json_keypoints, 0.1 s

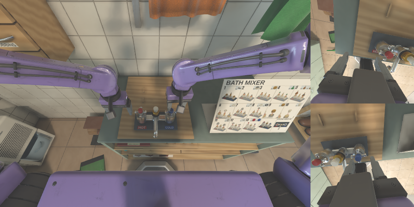R 393 -91 173, 0 0 -100, 7 -100 0, 48. L 375 158 163, 0 0 -100, 0 -100 0, 80. Base. Head 0 57. Camera 120 1 628, 54 0 -84, 0 -100 0
{"right": {"points": [392.5, -90.6, 293.0, 390.4, -56.7, 173.0, 395.1, -124.7, 173.0]}, "left": {"points": [374.9, 158.7, 283.3, 375.1, 108.4, 163.4, 374.9, 208.6, 163.3]}, "base": [0.0, 0.0, 0.000], "head": [0.000, 1.000]}

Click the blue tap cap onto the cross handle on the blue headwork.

{"right": {"points": [379.4, -144.2, 317.7, 378.7, -98.1, 197.7, 380.3, -190.5, 197.8]}, "left": {"points": [374.5, 157.9, 283.7, 374.8, 107.7, 163.8, 374.6, 207.9, 163.7]}, "base": [0.1, 0.0, 0.000]}
